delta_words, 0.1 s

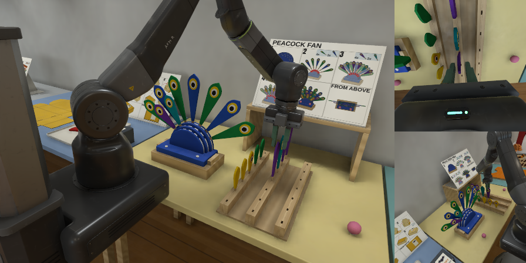R 281 372 775, 0 100 0, 85 0 -52, 24. Base. Camera 557, 1 40 92, 100 -3 0

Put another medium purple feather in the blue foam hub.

R left 1 close 24 B500500500
